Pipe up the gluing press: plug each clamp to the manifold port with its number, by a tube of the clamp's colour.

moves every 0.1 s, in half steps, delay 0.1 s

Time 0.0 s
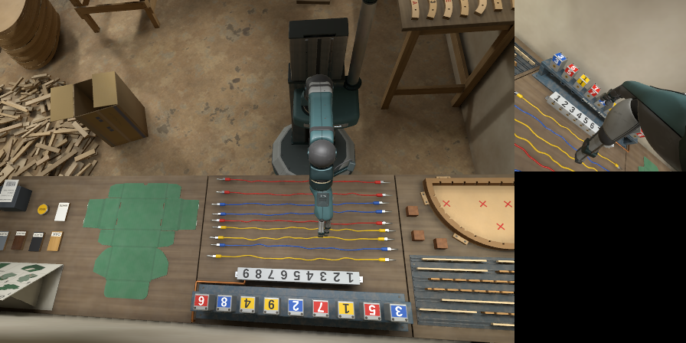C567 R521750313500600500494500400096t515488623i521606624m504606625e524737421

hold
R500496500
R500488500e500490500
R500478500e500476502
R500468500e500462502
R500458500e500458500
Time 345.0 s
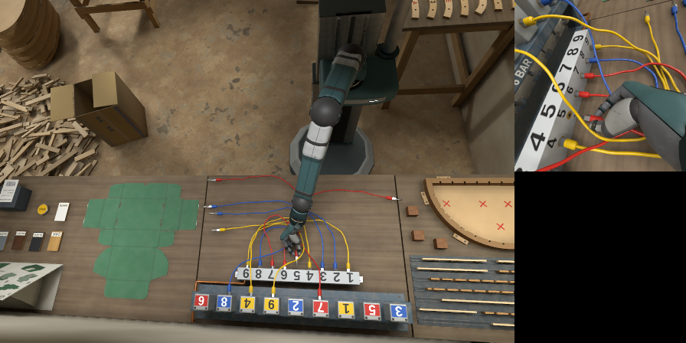C567 R497837296533554423417555504002t515535624i516559625m507545562e527728390

R498496496t501511497i501489497m500500501
R498496492t501512496i501488496
R498496488i502487496
R500498488t501513496
R498500490
R498502492
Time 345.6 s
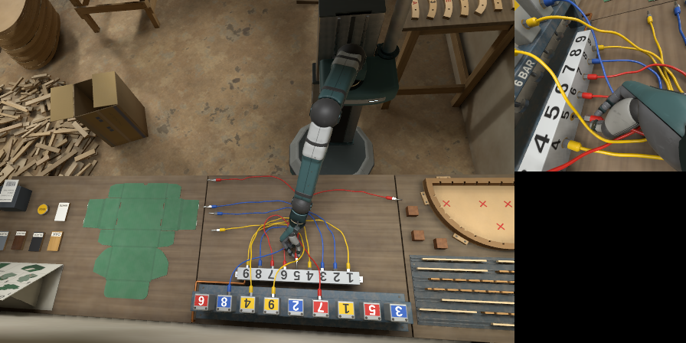C567 R496836293533554423417556504001t515536624i516559626m507545563e527729390

R500500492
R504498494500498500500
R504500492
R500502490
R500502488
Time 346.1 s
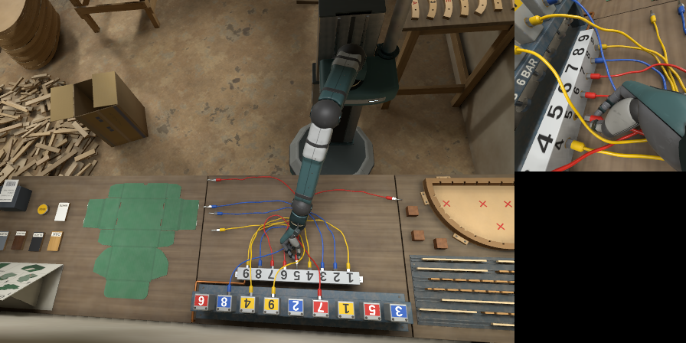C567 R497837291533555423417555503001t515536624i516560626m507545563e527730389

R502498488
R502498488
R502498484t502515495i502483494
R500498482498498502500t503518493i503480492
R502498482t504521492i504478491
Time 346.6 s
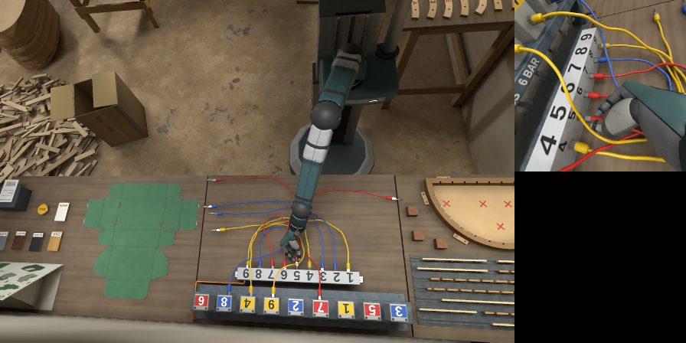C567 R497836289534554423417556503001t514536624i516560626m507545563e527732389

R500500486t504523490i505475489
R500498488t504526489i503473487
R502498490t505527488i501472486
R502500492500500500500
R502500496
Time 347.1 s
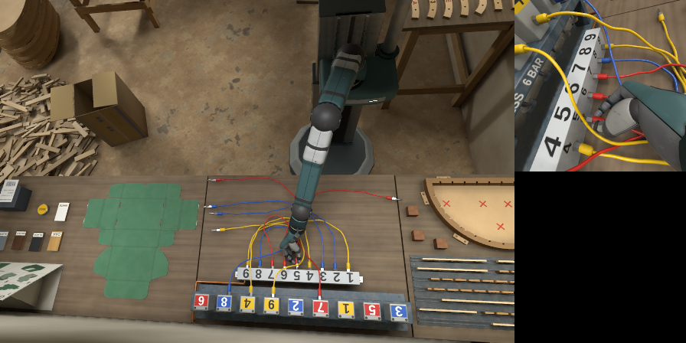C567 R496836287534554423417555502000t511537624i517559625m507545563e527733388

R502500500
hold
hold
R502500500i504473487
R498500500t506519492i503480491m500500502
Rt504504498i500494497m500500504
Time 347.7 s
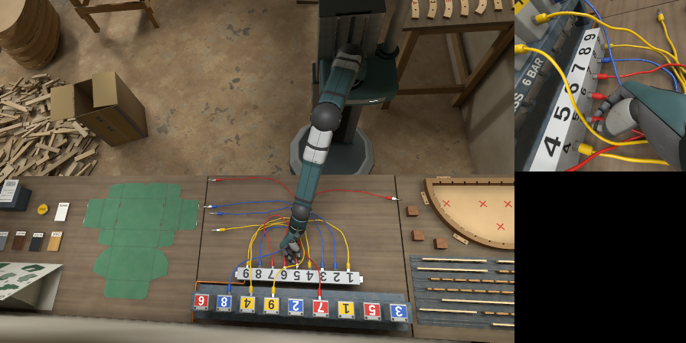C567 R496836288534554423417555502000t511537624i517559625m507545563e527733388

R498498502t504494501i499504500m500497509
R502500512t503493501i497506501m500498508
R504504526500502500500t504494501i498506501m500500506
R504504530t501496500m500501503
R504504526t500499500i499501500
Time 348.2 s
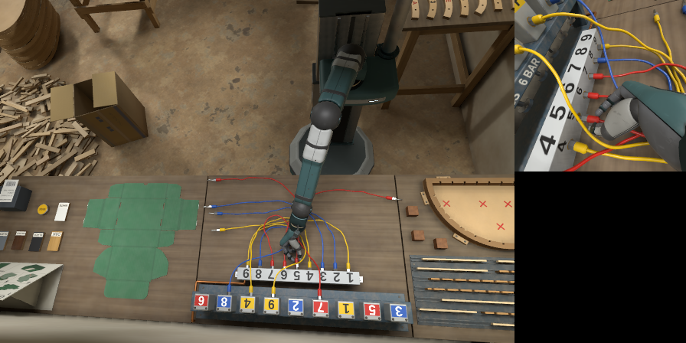C567 R497837292533554423417555503010t516529625i515565626m507543573e527730389

R502502516
hold
hold
R502500498
hold
R502500500
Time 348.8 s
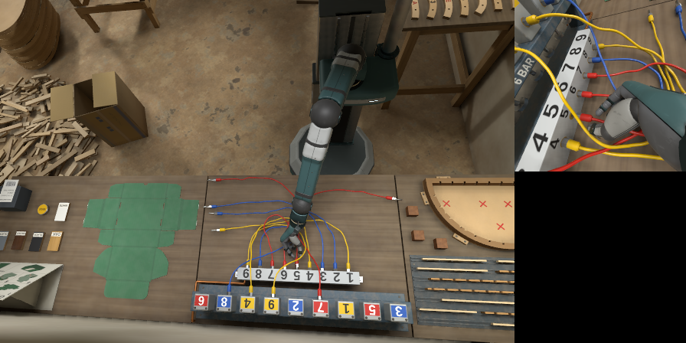C567 R497837294533554423417555503010t515529625i515565626m507543574e527729390

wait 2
Rt500506500i501493500
hold
R500502498i501492500
Rt500505500i501493500
Rt500505500i501493500
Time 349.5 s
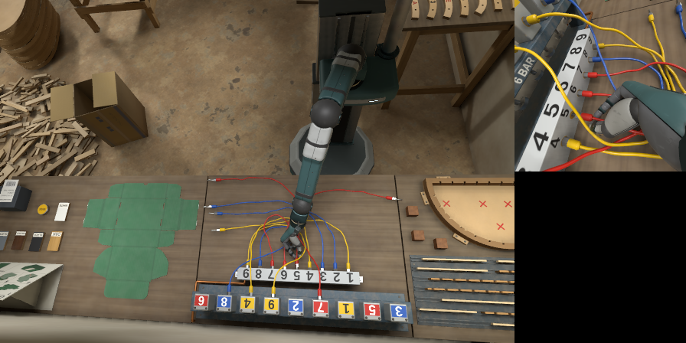C567 R497837293533554423417555503001t516535625i516558626m507543574e527729390

Rt500505500i501492499
Rt499505500i501492498
Rt500506500
Rt500507498i501492498
Rt501515494i503483494m500500498
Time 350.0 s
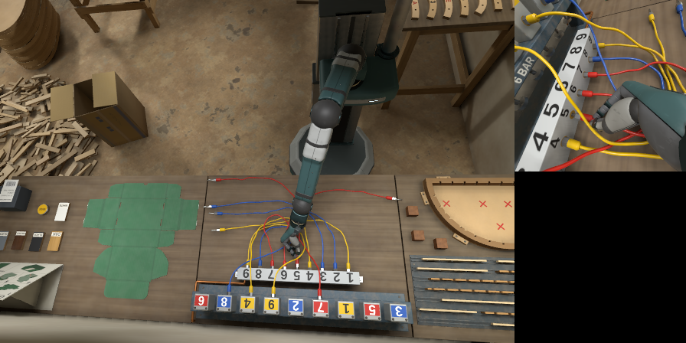C567 R497837293533554423417555503000t515538626i516554626m507543574e527729390

Rt501515494m500500497
Rm500500497
R500498496m500500497
R502498490m500500497
R502498482500500500500m500500497
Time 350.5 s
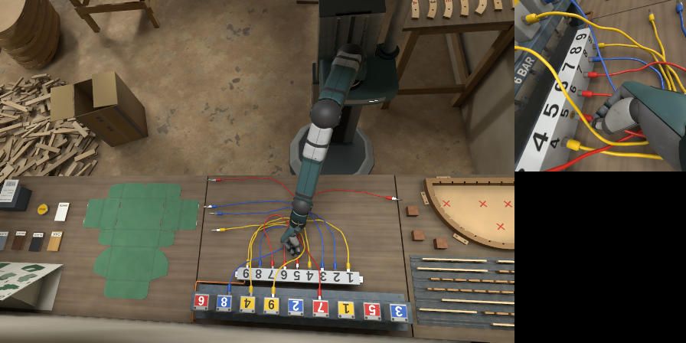C567 R497837293533554423417555503000t516537625i517553626m507543570e527730390

R504496476500498500500t501519493i503482493m500500497
R502496470t502522492i504480491m500500497
R500494464t502524491i504477490m500500497
R498494460t502526489i504475488m500500497
R502496468t503528488i506472486m500501498
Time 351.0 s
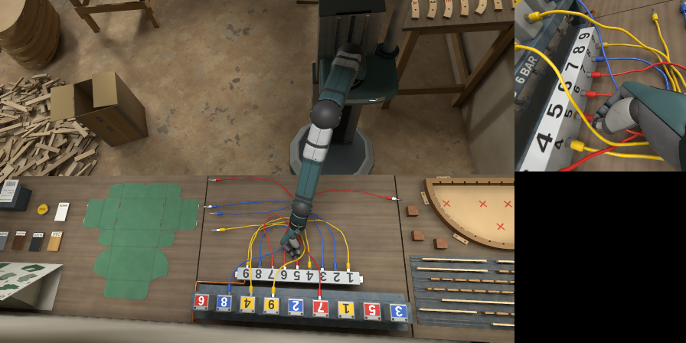C567 R497837290534555424417556503000t515538625i516553626m507543565e527732389

R506492472498498500500t503529487i506471485m500501498
R504494470m500501499
R502496470
hold
R504496472
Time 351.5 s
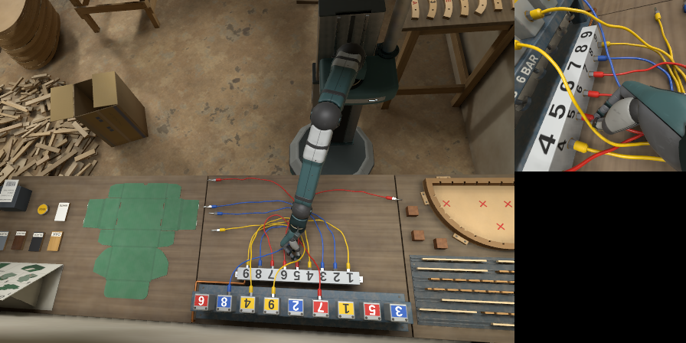C567 R497837290534556424417556504000t515539625i516553626m507545563e527733389

R502496480
R502498488496500502500i506471486
R500498494
R500498496
R500498496498500500500
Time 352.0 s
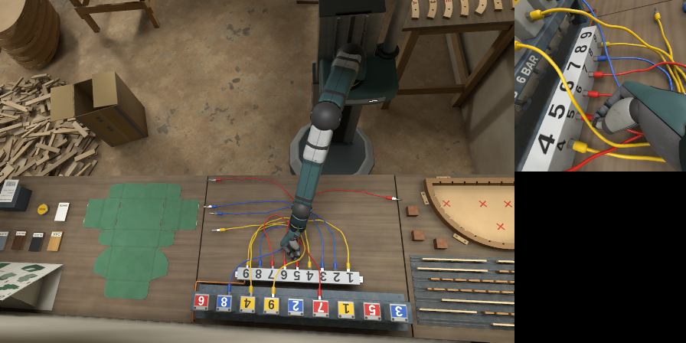C567 R497838290534555424417555503000t515538625i516552626m507545563e527732389

R500498496
hold
hold
hold
Rt502518492i503482491m500500502
Rt501501498i501500498m500499507
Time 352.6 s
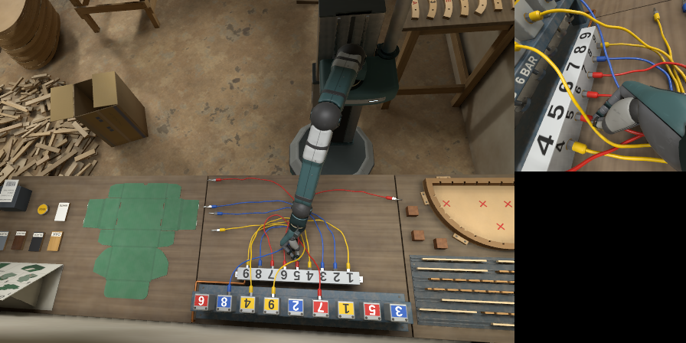C567 R497838290534555423417556503000t515540624i517551626m507545563e527732389

Rt500489500i498512500m500499507
Rt499487500i498513499m500500506
Rt499487501i497514500m499500506
Rt500493500i499507500m500500502
Rt500499500m500500502
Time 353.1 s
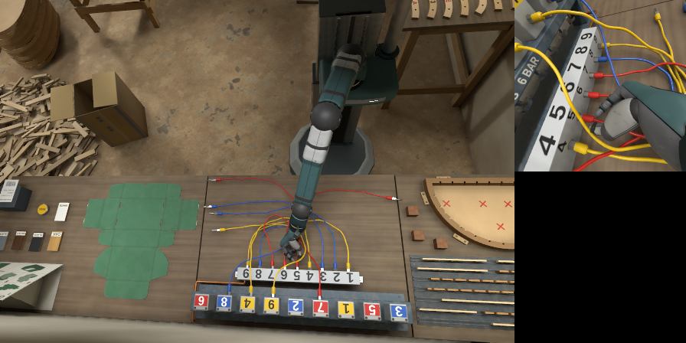C567 R497837289534555423417555503012t515528624i515565625m506544573e527732389

Rm500500501
hold
R498498502
R490480508500502500500
R480458518500504500500
R476436538500502502500i499500500
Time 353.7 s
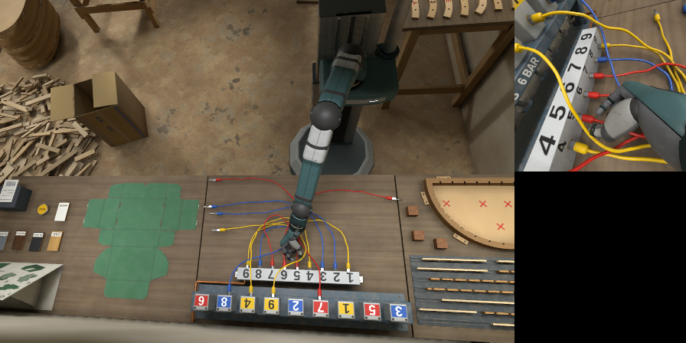C567 R495835291533555423417555504012t515528624i515567625m506544574e527728390

R480430558502498506500i500499500
R482438568504488516500
R478456570506480524500i500499500
R478472566508476528500
R478480560508476530500
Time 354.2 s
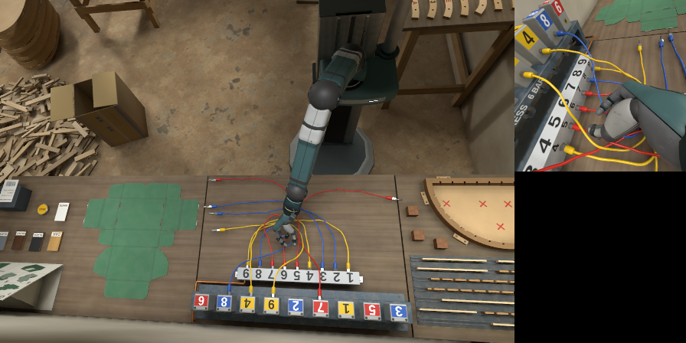C567 R490821306532561427410544498012t515528624i515566625m506544574e525711400

R480482556508476530500
R478484556510476530500
R478484556512476530500
R478482556510476530500
R480482556512478530500
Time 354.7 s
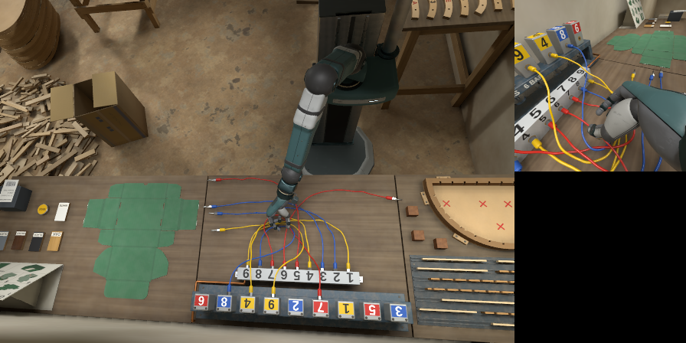C567 R484817321528574439404520480012t515528624i515566625m506544574e523703408

R480484558512478528500
R480484556512478530500
R480482556512478530500
R480484556514478530500
R480484556516480528500
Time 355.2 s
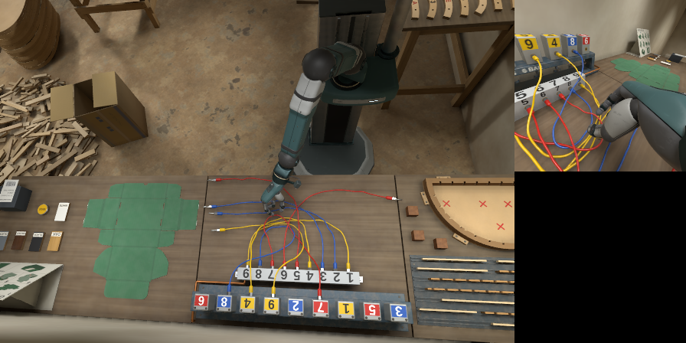C567 R478813336517586452407497462012t515528624i515566625m506544574e522696416

R480484556516480528500
R480484556516480530500
R482484556516480530500
R482484556516482530500
R482484556518482530500
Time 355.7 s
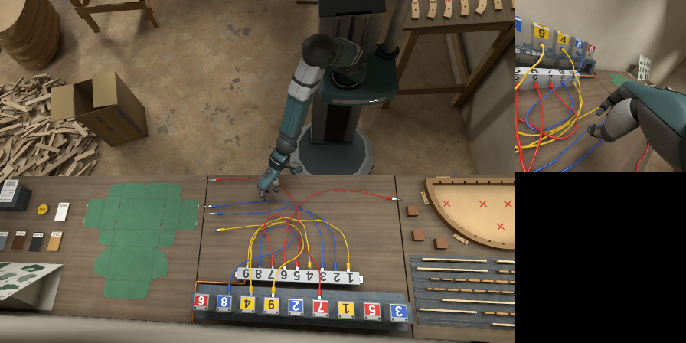C567 R473809351500594467419481445012t515528624i515566625m506544574e522690423

R480486556518482530500
R480486556520482528500
R480486556520484528500
R480484556520484528500
R482486556520484530500
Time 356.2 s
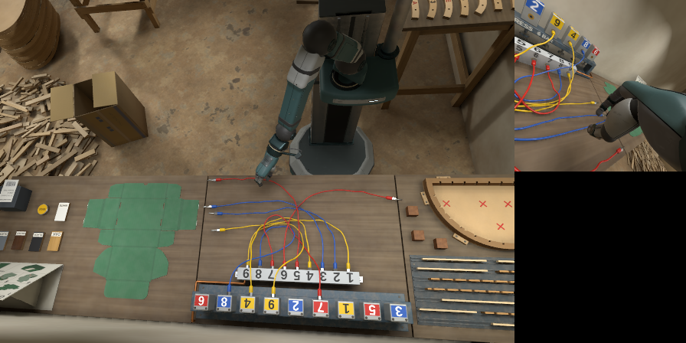C567 R467805366480596481435472429012t515528624i515566625m506544574e523685431

R482486556522484530500
R480488556522484528500
R480488556522486528500
R480488558524486528500
R482486558524486528500
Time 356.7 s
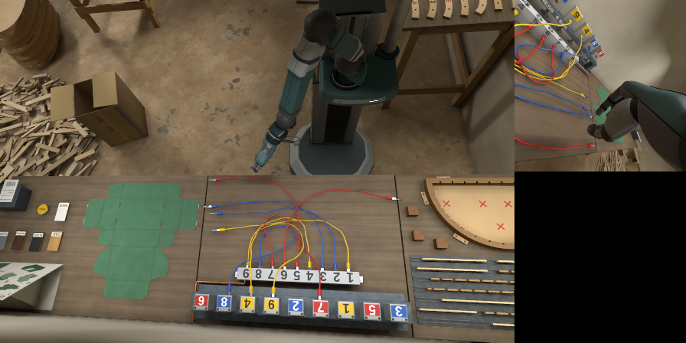C567 R462802381457590494453472416012t515528624i515566625m506544574e525682437

R480488558524488528500
R480488556524488526500
R480490556526488526500
R482490552524490524500
R484490546522492520500
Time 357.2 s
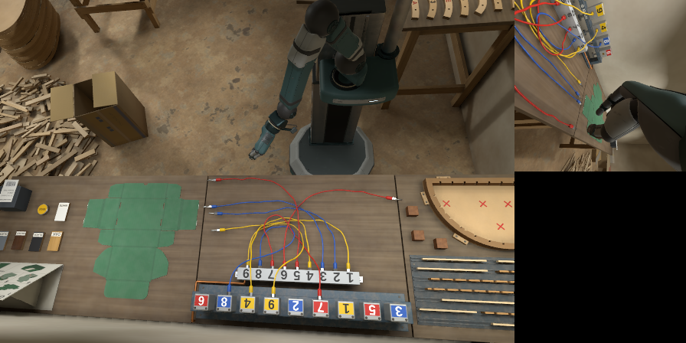C567 R456798395437577506469482407012t515528624i515566625m506544574e525680442

R486492538518494516500
R488494532516494514500
R490496526512496512500
R492496518508498508500
R496498510
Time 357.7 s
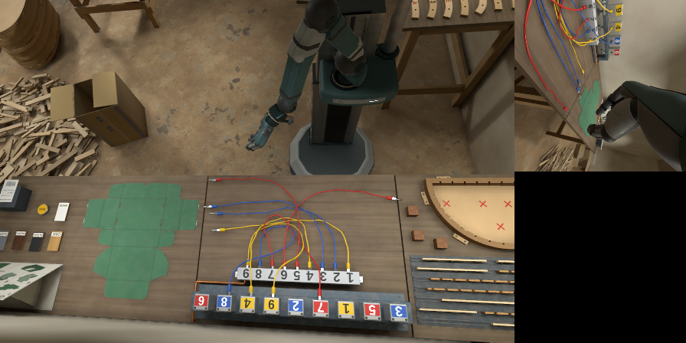C567 R453796403427567513476492403012t515528624i515566625m506544574e525679445

hold
R500500502502500500500
hold
hold
hold
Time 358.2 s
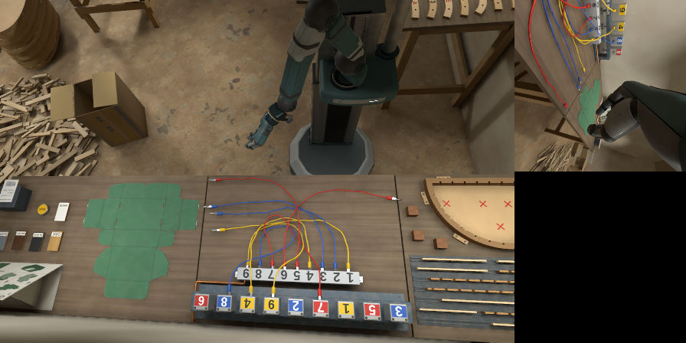C567 R453796404426566514476493403012t515528624i515566625m506544574e525679445

B500500497
B500500491
B500500481
B500500470
B500500459
R498500502 B499500450
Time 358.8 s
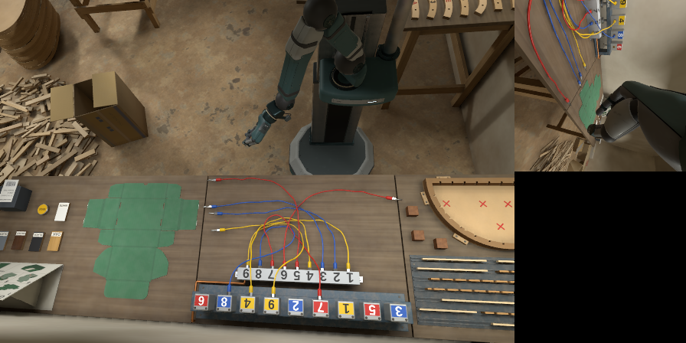C567 R448796411427566518470493405012t515528624i515566625m506544574e523679447

B499500442
B499500435
B500500429
B500500423
B499500419
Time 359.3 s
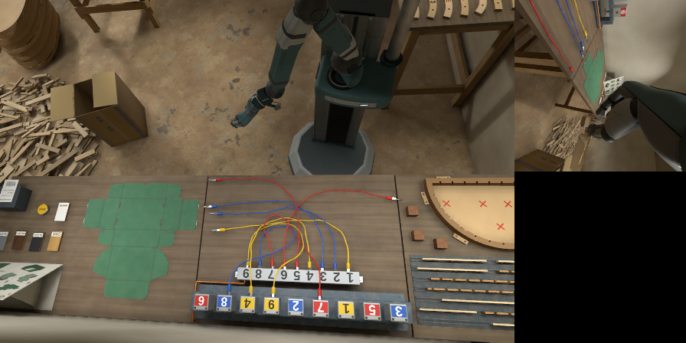C567 R435796438433566534450493414012t515528624i515566625m506544574e516679457

R500500502 B499500416
B499500415
B500500414
B499500415
B499500417
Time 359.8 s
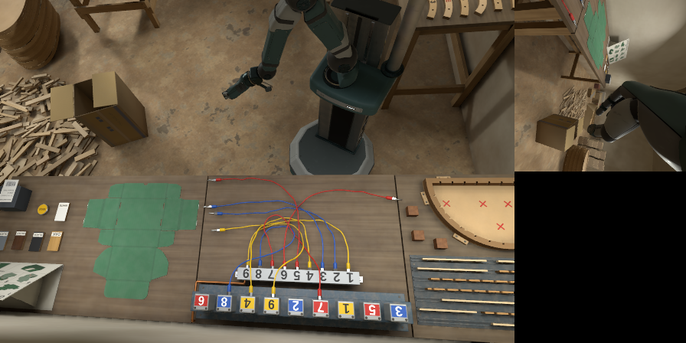C567 R428796476446566553426493433012t515528624i515566625m506544574e511679471

B499500421
B500500426
B500500432
B499500439
R500500500 B499500448
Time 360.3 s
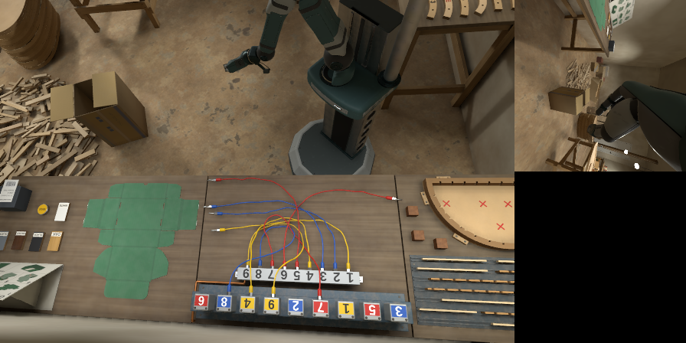C567 R432796511462566565411493455012t515528624i515566625m506544574e510679483

B499500456
R500500498 B500500466
B500500476
B500500487
R500500498 B503500495
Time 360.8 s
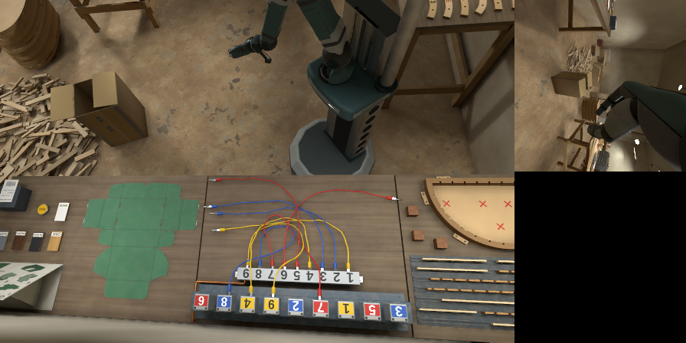C567 R437796527471566569406493467012t515528624i515566625m506544574e511679489

B512500500
B526500501
B540500501
B552500501
B560500501
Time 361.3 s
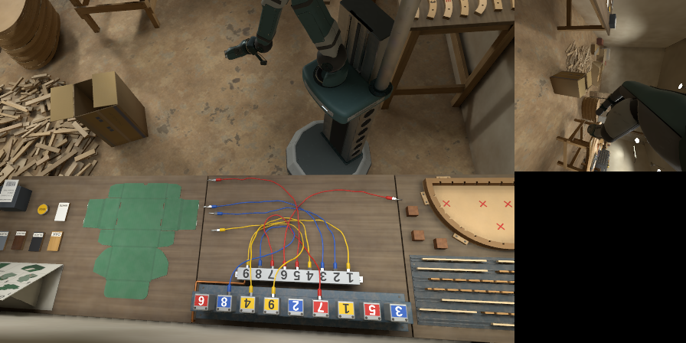C567 R427796521471566569406493467012t515528624i515566625m506544574e498679481

B564500501
B563500501
B559500501
B551500501
B540500501
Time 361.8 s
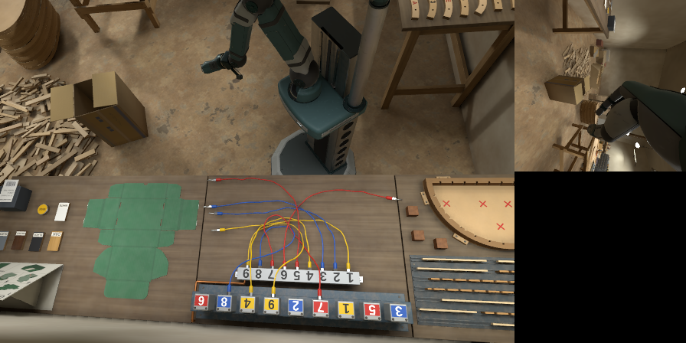C567 R400796504471566569406493467012t515528624i515566625m506544574e472679465

B526500501
hold
B502500505
B499500513
B500500524
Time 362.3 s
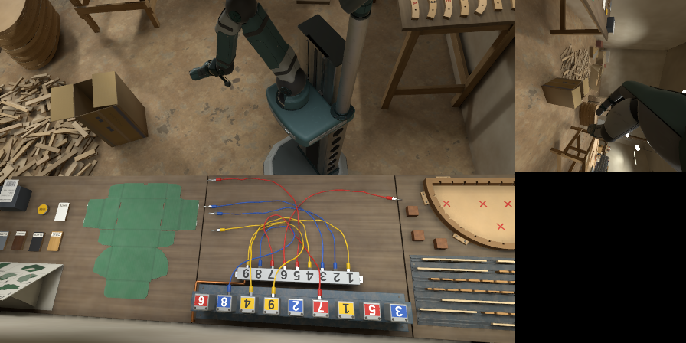C567 R392796499470566569406493466012t515528624i515566625m506544574e466679461

B501500534
R500500498 B501500544
B501500553
B501500560
R498500498500500500500 B501500567
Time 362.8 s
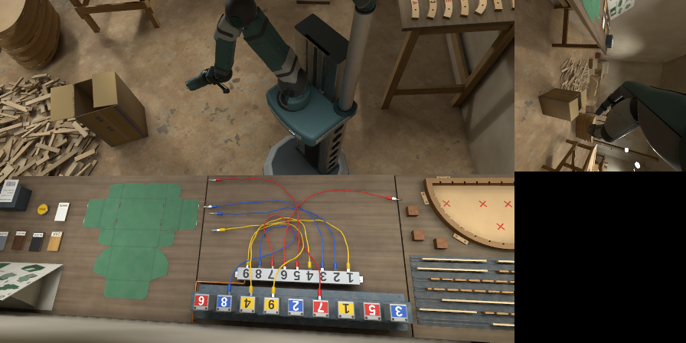C567 R387796480460566564412493452012t515528624i515566625m506544574e465679453

B501500574
B501500579
B501500582
B501500584
B502500586
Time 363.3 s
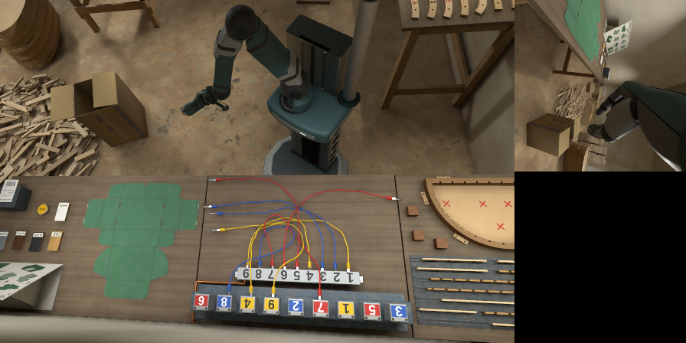C567 R384796444444566550429493430012t515528624i515566625m506544574e467679439

B502500586
B502500585
B501500583
B501500578
B501500573
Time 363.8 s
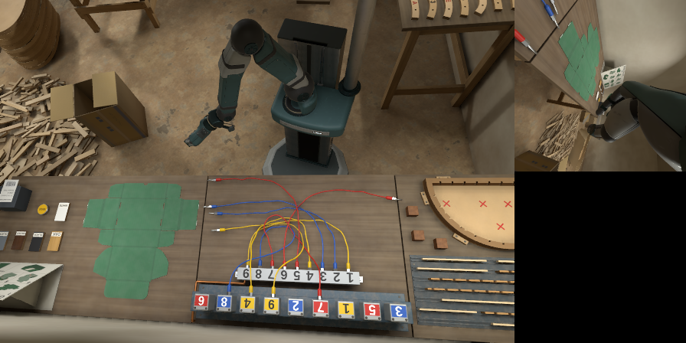C567 R392796406432566532453493412012t515528624i515566625m506544574e473679426

B501500567
B501500560
B501500552
B501500543
R500500500 B501500534
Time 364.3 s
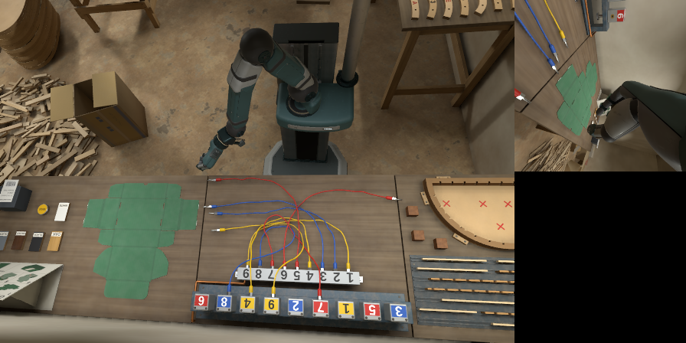C567 R405796380427566516473493404012t515528624i515566625m506544574e479679418

B501500524
R500500502 B500500513
R498500502
hold
hold
